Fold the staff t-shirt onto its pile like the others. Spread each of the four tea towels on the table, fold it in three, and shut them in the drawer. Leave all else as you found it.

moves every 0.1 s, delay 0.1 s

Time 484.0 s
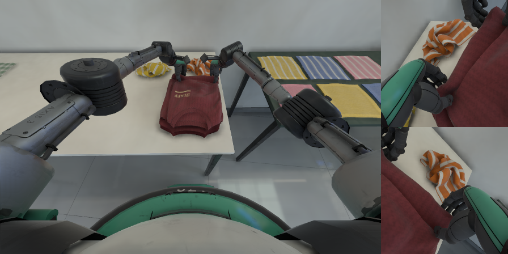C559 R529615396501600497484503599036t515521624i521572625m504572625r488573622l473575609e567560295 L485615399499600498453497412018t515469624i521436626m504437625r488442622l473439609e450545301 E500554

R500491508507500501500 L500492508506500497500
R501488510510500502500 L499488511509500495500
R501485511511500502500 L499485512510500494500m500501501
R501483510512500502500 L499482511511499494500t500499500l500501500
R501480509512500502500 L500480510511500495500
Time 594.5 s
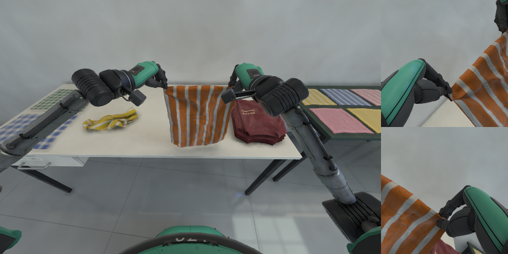C546 R536555355493577564493436576000t516536624i522548625m508549625r487547622l472549609e593585261 L475554355533576555460564435000t510450623i521455624m506444629r487453622l473451609e387564263 E500543

L500499500
hold
hold
hold
hold
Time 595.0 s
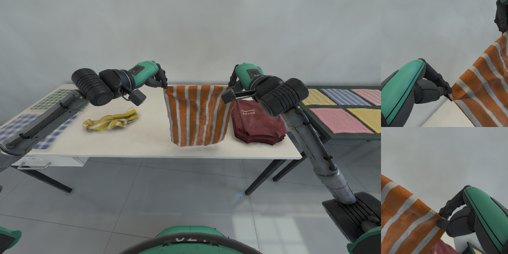C546 R536555355493577564493436576000t516536624i522548625m508549625r487547622l472549609e593585261 L475554355533576555460564435000t510450623i521455624m506444629r487453622l473451609e387564263 E500543

hold
hold
hold
hold
R500500495499499500500 L500500496499501501500
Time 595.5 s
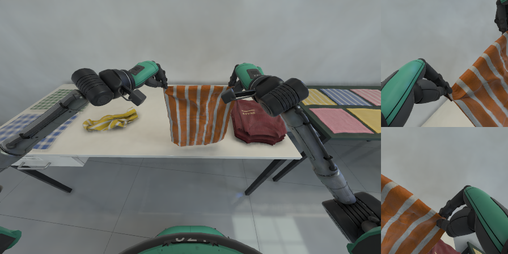C546 R536555355493577564493436576000t516536624i522548625m508549625r487547622l472549609e593585261 L475554355533576555460564435000t510450623i521455624m506444629r487453622l473451609e387564263 E500543

R500500490497499500500 L500500491497501502500
R500500481494499499500 L500500482495501503500
R500500474491499498500 L501500475492502505500
R499501470489499498500 L500501471490503506500
R499502470487498498500 L500503472489503507500
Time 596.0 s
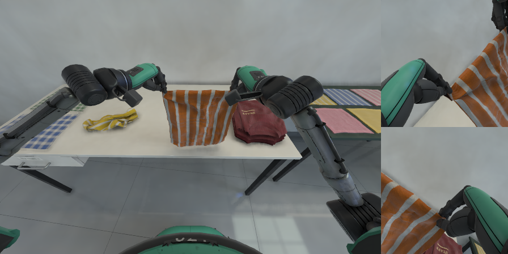C546 R536556346494582556490443582000t516537624i522548625m508549625r487547622l472549609e595584261 L475554347530583548455556431000t510450623i521455624m506444629r487453622l473451609e385561262 E500543

R500504474487498498500 L500506476489503507500
R500506480487498498500 L501508481489503507500
R500514486488499499500 L501514486490502506500t511470484
R500520489490500499500 L501520489492501505500
R500526492492500499500 L500526492494500505500
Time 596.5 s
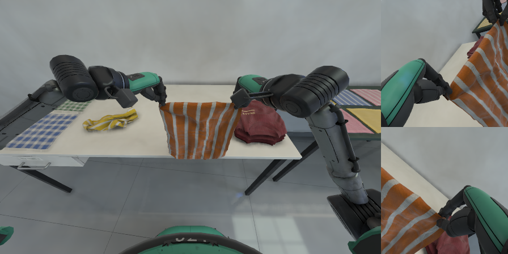C546 R536562334495593536487464592000t516537624i522548625m508549625r487547622l472549609e595583262 L475561335521593530447537424000t508448622i521456623m506441631r487453622l473451609e383557262 E500543

R500527495494500499500 L500527494495500504500
R500522498496500499500 L500521497496500503500
R500514499497500500500 L500514499
R500506500 L500507500499500501500
hold
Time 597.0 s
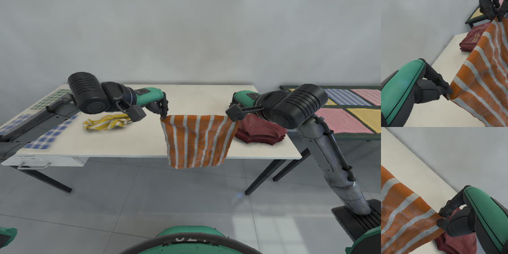C546 R536571333495596529486470595000t516537624i522549625m508549625r487547622l472549609e596585257 L475571333517595524445530422000t508448622i521456623m506441631r487453622l473451609e384559261 E500543

hold
hold
B501500500
B506501500
B514501499
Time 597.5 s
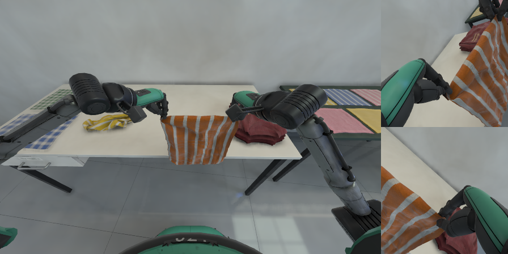C545 R536571333495595529486470595000t516537624i522548625m508549625r487547622l472549609e596585257 L475570333517595524445530422000t508448622i521456623m506441631r487453622l473451609e384559262 E500543

R500501502 B521502499
B528502499
B533503499
B538503499
B541504499
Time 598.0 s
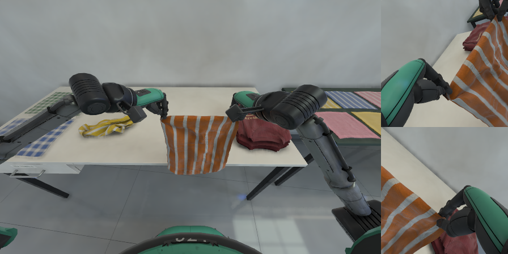C546 R536572333495595529486470595000t516537624i522549625m508549625r487547622l472549609e596585257 L475570333517595524445530422000t508448622i521456623m506441631r487453622l473451609e384559262 E500543

B543504499
B543504498
B542504498
B540504498
B537503499
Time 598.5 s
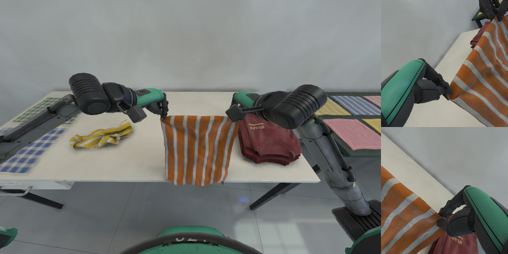C546 R536572333495596529486470595000t516537624i522549625m508549625r487547622l472549609e597585255 L475571333517596524445530422000t508448622i521456623m506441631r487453622l473451609e384559259 E500543

B532503499
B526502499
B519502499
B512501500
hold
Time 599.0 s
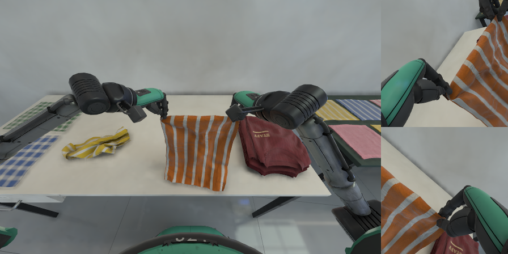C546 R536572333495596529486471595000t516537624i522549625m508549625r487547622l472549609e597585256 L475571333517596524445529422000t508448622i521456623m506441631r487453622l473451609e384559260 E500543

hold
hold
hold
hold
hold
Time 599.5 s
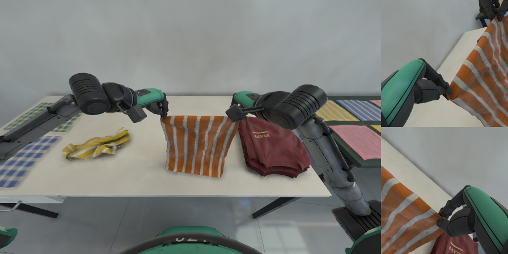C545 R536572333495595529486470594000t516537624i522549625m508549625r487547622l472549609e596585257 L475570333517595524445530422000t508448622i521456623m506441631r487453622l473451609e384559262 E500543

E500506
E500524
E500543
E500549
E500537
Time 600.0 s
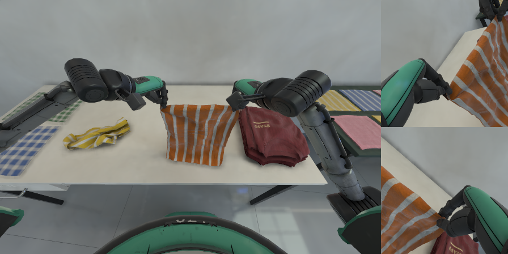C551 R536569334495595529486470595000t516537624i522549625m508549625r487547622l472549609e596583259 L475568335517595524445530422000t508448622i521456623m506441631r487453622l473451609e384557263 E500549

hold
hold
hold
hold
hold
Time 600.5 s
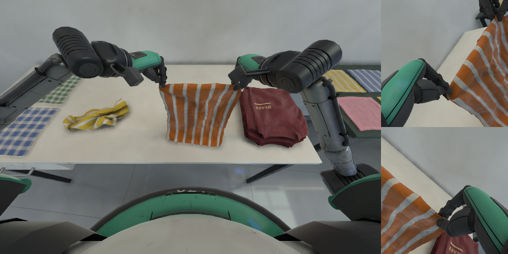C557 R536568336495596529486470595000t516537624i522549625m508549625r487547622l472549609e596581260 L475566337517596524445530422000t508448622i521456623m506441631r487453622l473451609e384555265 E500554

hold
R500502502 L500502501
R500506504 L500506502500499500500
R500512508 L500513504499498500500
R500518512499499500500 L500518506499497500500
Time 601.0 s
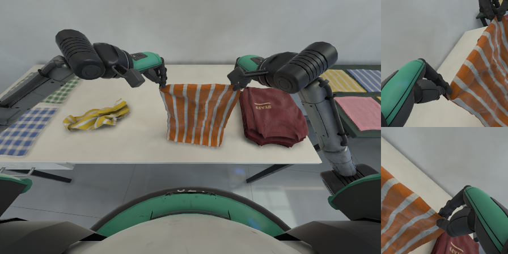C557 R536570338495596529486470595000t516537624i522549625m508549625r487547622l472549609e596582259 L475569337517596524446529421000t508448622i521456623m506441631r487453622l473451609e384556265 E500554

R500523517 L500523509499497501500
R500525519499499500500 L500525511499497501500
R500526520499499500500 L500526513499496501500
R500525521 L500526514
R500525521499500500500 L500526516500497500500
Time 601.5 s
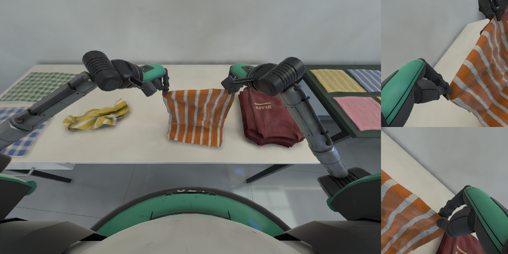C557 R535582346495596527485473595000t516537624i522549625m508549625r487547622l472549609e595583258 L475580342514596523450527418000t508447622i521456623m506441631r487453622l473451609e386560265 E500554

R500524522 L500525517500498500500
R500524522500501500500 L500525518499499501500
R500524523500502500500 L500524520499499501500
R500524523499502499500 L500524521
R500523523 L500524521500499501500
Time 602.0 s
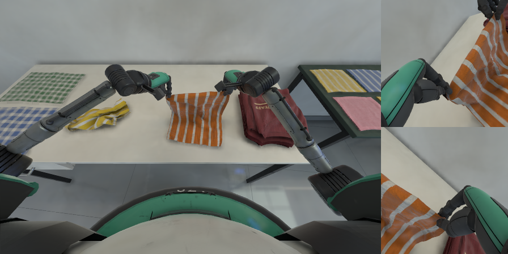C557 R535596358496597525486475596000t516537624i522549625m508549625r487547622l472549609e590585260 L475595353513597522452526416000t508447622i521456623m506441631r487453622l473451609e392567267 E500554

R501523523499501500500 L500524522499499501500
R500523523499502500500 L500523522
R500523524 L500523522499499500500
R500523523499501500500 L500524522499499500500
R501524523499501500500 L500524522499499501500
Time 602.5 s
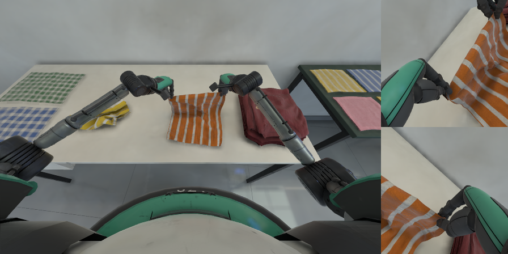C557 R535607369497597523488477596000t516537624i522549625m508549625r487547622l472549609e585586264 L475606363512597520453524415000t508447622i521456623m506441631r487453622l473451609e398570271 E500554

R501523523499501500500 L500524522499500501500
R500523523499501500500 L499524523499500501500
R500523523499501500500 L499523523499500501500
R501523523499502500500 L500524523499500501500
R501523524499502500500 L500523523499500501500
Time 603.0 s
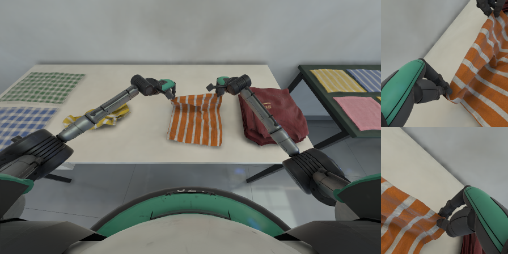C557 R535619380498598520489479597000t516537624i522549625m508549625r487547622l472549609e579585271 L475618375510598518452521415000t508447622i521456623m506441631r487453622l473451609e406572277 E500554

R501523524499501500500 L500524523499499501500
R501523524498500500500 L500523524499499501500
R501523524498500500500 L500524524498500501500
R501522524498500500500 L499522524498500501500
R501520522i497480490 L499520522498500501500
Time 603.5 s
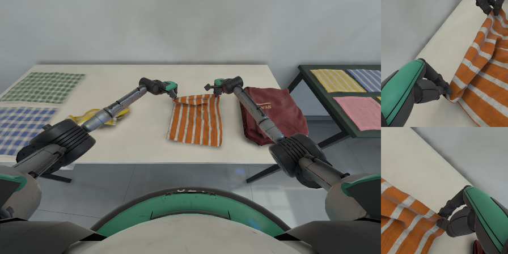C557 R535633394498599516490484598000t516537624i522549625m508549625r487547622l472549609e567580282 L475632388509599514452517414000t508447622i521457623m506441631r487453622l473451609e422572287 E500554

R501517520499501500500 L500518518
R501512514499501499500 L500512513500500501500
R500506509 L499507508
R500502503500500500500 L499503504
hold
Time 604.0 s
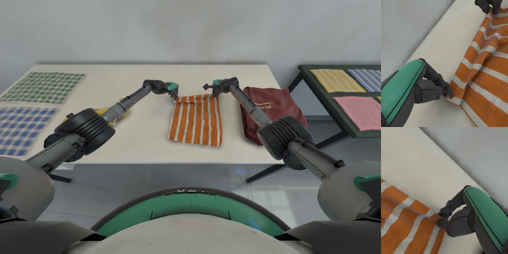C557 R535639400499599515491485599000t516537624i521549625m508549625r487547622l472549609e560574289 L475638394508599513452515414000t508447622i521457623m506441631r487453622l473451609e432569291 E500554

hold
hold
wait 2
B502500500
B509500501
R501500501 B516500501
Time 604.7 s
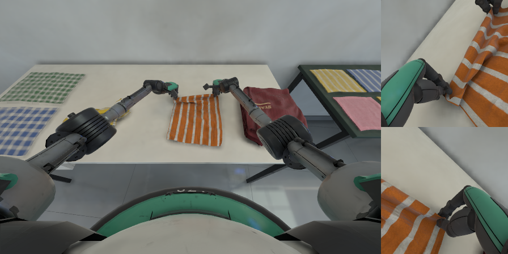C557 R535639400498599515491485598000t516537624i521549625m508549625r487547622l472549609e560574291 L475638394508599514452516414000t508447622i521457623m506441631r487453622l473451609e433569293 E500554

B521500501
B518500501
B511500501
hold
hold
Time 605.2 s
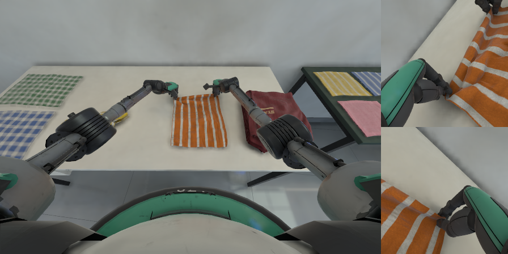C557 R535640399498599514491486599000t516537624i521549625m508549625r487547622l472549609e559573288 L475639393508599513452515413000t508447622i521457623m506441631r487453622l473451609e433569289 E500554

R500496496
hold
hold
hold
hold
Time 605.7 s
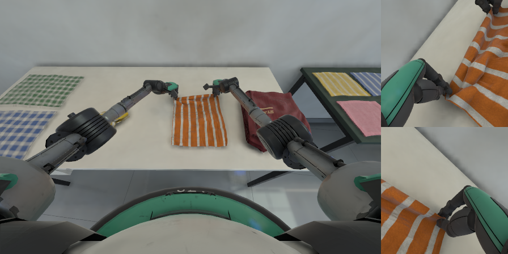C557 R535639400498599515491485598000t516537624i521549625m508549625r487547622l472549609e559573289 L475638394508599513452515414000t508447622i521457623m506441631r487453622l473451609e433569291 E500554

hold
hold
hold
R501501500500501500500 L501501502501500500500
R502501499500502500500 L502501505502499499500
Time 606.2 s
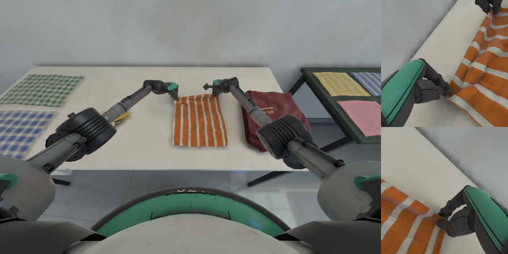C557 R535639400498599515491485598000t516537624i521549625m508549625r487547622l472549609e559573290 L475638394508599513452516414000t508447622i521457623m506441631r487453622l473451609e433569292 E500554

R505502498500503500500 L504501508504498498500
R506502498500504500500 L505501510506497497500
R507503498500504500500 L506502512506497497500
R506503498500504500500 L506503512506497497500
R506502498500504500500 L505502509505498498500
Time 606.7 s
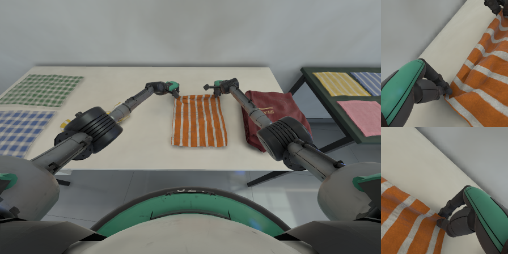C557 R537640399499599515496485599000t516537624i521549625m508549625r487547622l472549609e560574289 L477639399511597521456524413000t508447622i520457623m506441631r487453622l473451609e438569293 E500554

R504501499 L503502506504498499500
R502500499
L500500501
hold
hold
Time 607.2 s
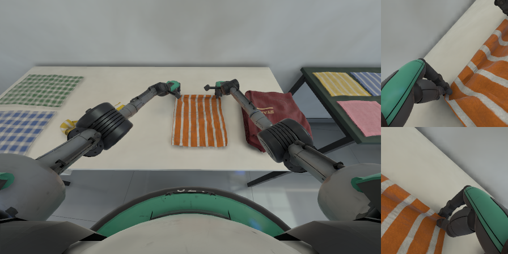C557 R539641399500599515500485599000t516537624i521549625m508549625r487547622l472549609e561575288 L479639402512596526459529414000t508447622i520458623m506441631r487453622l473451609e444567294 E500554

Rt504534483i497481490 Lt511472485i498513493l499499500
Rt502523490i499491496m497498498r500506501l499506501 Lt510485493i500503498m498512494r499493501l498493501
Rt500501497i500510500m497511500r499516501l498517501 Lt507513502i501482504m497495497r499479502l497485502
Rt499484500i499521501m498523501r499524500l499525500 Lt504530502i501474503m498488496r499477501l499478501
Rt499479501i499523499m498519500r500517499l501518499 Lt506530503i502470503m500488496r500479500l501479499
Ri499518500m499514500r502508499 Lt507531501i499480499m500488497r501490498
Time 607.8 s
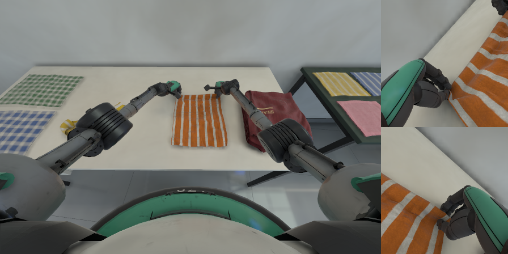C557 R539641399500599515500485599027t515526624i521567626m505568625r486569622l471571610e561575288 L478639402512596526459529414021t512469624i522435626m504431627r486430623l471430610e444567294 E500554

Rt500493501i500508500m499507500r501506499l502506499 Lt503513500i499490499m500494498r501495498
Rt500499500i500502500m500503500 Lt501505500i499497500m500498499r501499499l501498500
Rm500501500
Ri500499500l500501500 Lt500499501
hold
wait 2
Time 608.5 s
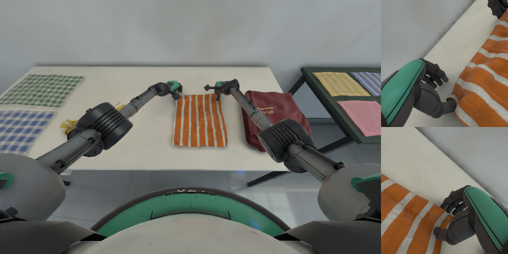C557 R539641399500599515500485599040t515519624i521574626m504574625r487575621l473577609e561575288 L478639402512596526459529414040t515481625i521426625m504425625r488425622l473423610e444567294 E500554

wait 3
R500496500 L499496500t499500500
R500490500 L499490500
R501482500 L499482499
R501475499 L499476497
R502472497 L497474494498499500500t501500500
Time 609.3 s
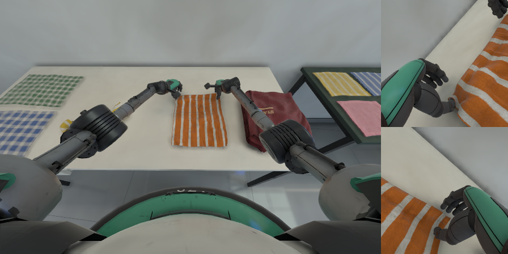C557 R539636399500599515500485599040t515519624i521574626m504574625r487575621l473577609e563576287 L478634402512596527459529414040t514481625i521426625m504425625r488425622l473423610e436569292 E500554

R503473494499498500500 L496474491497497501500
R505476488498497500500 L493475486496495501500e470500493
R507477482498496500500 L490477479495494502500
R509480474498496500500 L487481471494494502500
R510482468498496500500 L486483466494494502500
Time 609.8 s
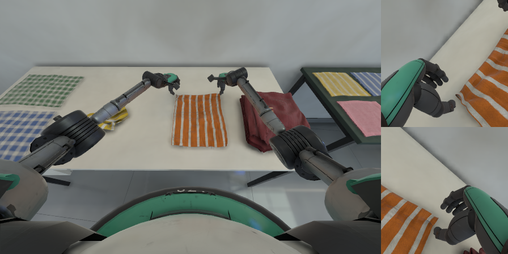C557 R541624394499599513496487599040t515519624i521574626m504574625r487575621l473577609e570578283 L475623396509597522463524410040t515481625i521426625m504425625r488425622l473423610e423569289 E500554

R511487466498496500500 L484487465495495501500
R510491468498497500500 L485491467496496501500
R508496476498498500500 L489496474496497501500
R504499484 L493499483
R502500492499499500500 L497500492
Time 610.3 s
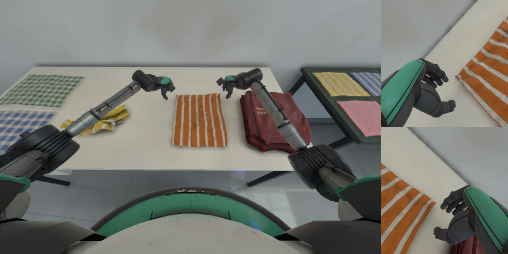C557 R547618379499599511491489599040t515519624i521574626m504574625r487575621l473577609e583583272 L467617379504599515471516406040t515481625i521426625m504425625r488425622l473423610e408572279 E500554

L499500498499500500500
hold
hold
hold
hold
R500500495t500505500i500495500m500495500r500495500l500495500 L501500494t500495499i500504500m500505500r500505500l500503500
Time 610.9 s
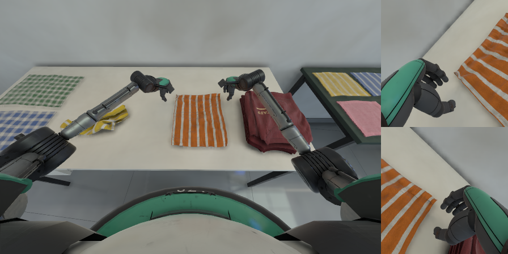C557 R547618377499599510490490599040t515519624i521574626m504574625r487575621l473577609e583583271 L467618377504599514471515405040t515481625i521426625m504425625r488425622l473423610e408572278 E500554

R499500488499500500500t501509499i500495499m500498500 L502500487499499500500
R498500476t500502500i500498500r500499500l500499500 L504500475498498500500t500499500i500501500m500501500l500504500
R496500466499500500500t500505499i500496499m500498499r500499500l500498500 L507500465498497500500t500492499i500503500m500501500
R495502457498500500500t501514497i500491499m500495499r500499500l500499500e518506472 L508501456498497501500t500500501i500502500m500501500l500501500
R494503453t500501500i500499500m500499500 L510502452497496501500t500495499i500503500m500502500l500501500e486505482
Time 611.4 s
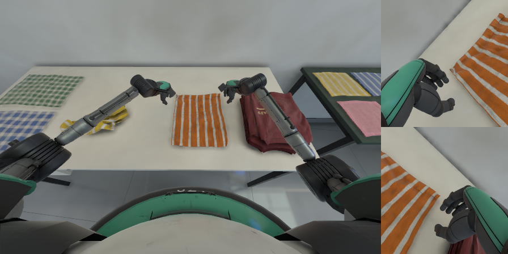C557 R546618366499600509490491599028t515526624i521568625m504570625r487571621l472573609e589586262 L469618366504599512474513404029t515474624i521430625m504429625r488430622l473427610e403574272 E500554

R493504452498500500500t500507499i500497500m500498500 L510503452496496501500t501487496i500508498m500505499
R493505454497500500500t499491502i500505501m500501501 L510504454496496501500t500501500i500499500m500501500
R493505456 L509505456496496501500
R494506458497500500500 L509507459496496501500i500496501m500498501
R494507460 L510507462496496501500
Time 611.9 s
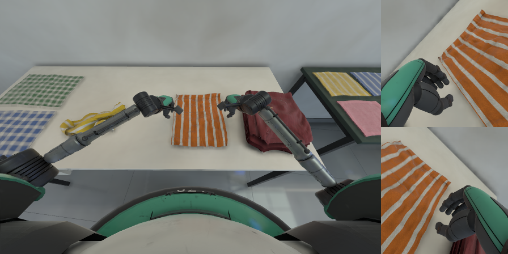C557 R543620343499600506491494599028t515526624i521568625m504569625r487570621l472572609e595587246 L474619342502600507481507402027t515473624i521431625m504432625r488430622l473428610e399577263 E500554

R494509462497499500500 L510509464496496501500
R493514464497499499500 L510513466497496501500t500501500
R493520466497500499500 L509519469497497501500
R493525470 L508524473497497500500e503508490
R494527476498500500500 L506526479498497500500e504507491
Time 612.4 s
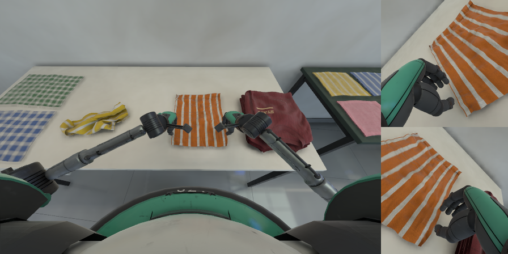C557 R540627324500600502490498600030t515524624i521569626m504569625r487570621l472572609e598587234 L479626325500600502487502401029t515475624i521431625m504431626r488430622l473428610e400582257 E500554

R496522483 L504521486499498500500
R497515490 L503513492499499500500
R499507496 L502506496
hold
hold
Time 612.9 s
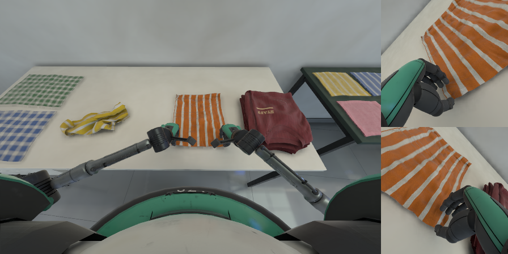C557 R538635318500600501490499600030t515524624i521569626m504569625r487570621l472572609e598587229 L480634319500600500490500401029t515476624i521431625m504431626r488430622l473428610e401584255 E500554

hold
R500501500 L500501501
R500503500 L500503501
R500506501 L500506501
R500508501 L500508500
R500510502 L500509500
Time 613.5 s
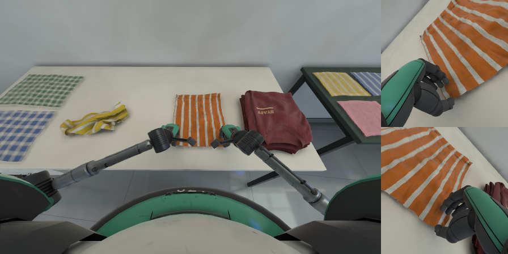C557 R538637318500600500490500600030t515524624i521569626m504569625r487570621l472572609e597587229 L480636320500600500490500401029t515476624i521431625m504431626r488430622l473428610e402584255 E500554

R500511501 L500509501
R501511501 L499510501
R501510501 L499509501
R500507501 L500507501
R500504501 L500504501
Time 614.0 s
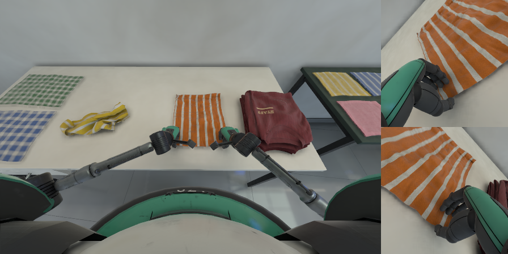C557 R538642319500600500490500600030t515524624i521569625m504569625r487570621l472572609e596588229 L480641320500600500490500401029t515476624i521431625m504431626r488430622l473428610e403585254 E500554

R500502501
hold
Ri500501500
hold
Rt500504500i500498500m500498500r500498500l500497500 Lt500498500i500502500m500503500r500503500l500502500
Rt500506500i500496500m500495500r500496500l500495500 Lt500496500i500504500m500505500r500505500l500505500
Ri500496500r500495500l500495500 Lt500496500i500504500r500505500
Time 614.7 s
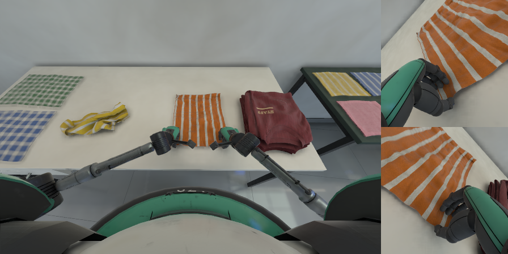C557 R538642319500600500490500600027t515524625i521567625m504567625r487568621l472570609e596588229 L480641320500600500490500401026t515474624i521433625m504434625r488433622l473430610e403585254 E500554

Rt500507500i500495500m500495500r500495500l500495500 Lt500496500i500504500m500505500r500505500l500505500
Rt500507499i500495500m500495500r500495500l500495500 Lt500496500i500505500m500505500r500505500l500506500
Rt500507499i500495500m500495500r500495500l500495500 Lm500505500r500505500l500506500
R501502500500500500500t500507499i500495500m500495500r500495500l500495500 Lt500496500i500505500m500505500r500505500l500506500
Ri500495500m500495500r500495500l500495500 Lt500496500i500505500m500505500r500505500l500506500
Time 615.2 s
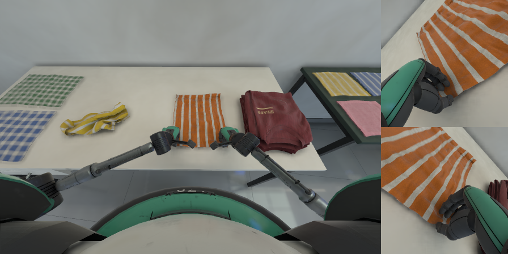C557 R538642319500600500490500599014t515531624i521560625m504560625r487561621l472562609e596588229 L480641320500600500490500401015t515469624i521438625m504440625r488440622l473438610e403585254 E500554

R500502499t500504500i500495500m500495500r500495500l500495500 Lt500496500i500505500m500505500r500505500l500506500
Rt500504500i500494500m500495500r500495500l500495500 Lt500496500i500505500m500505500r500505500l500506499
R500502499t500504500i500494500m500495500r500495500l500495500 Lt500495500i500506500m500505500r500505500l500506499
Rt500504500i500494500m500495500r500495500l500495500 L500501500t499495500i500506500m500505500r500505500l500506500
Rt500504500i500494499m500495500r500495500l501494500 Lt499495500i500506499m500505500r500505500
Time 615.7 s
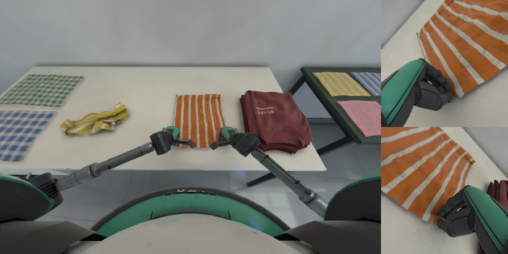C557 R538642319500600501490499599000t515537625i521553626m504552626r487552622l472554609e596588229 L480641320500600500490500401001t515463625i521446626m504448626r488448622l472448609e403585254 E500554

Rt500505500i500494498m500495500r500495500 Lt500494500i500507499m500506500r500505500
Rt500503500i500496499m500499500r500496500 Lt500493500
Rt502516494i499489496m500495497 Lt500492499i500504499
Rt504529487i498482492m501492495l500499500 Lt500492499i500502499
Rt505537480i497477489m501489494 Lt502483494i499508497m501505497
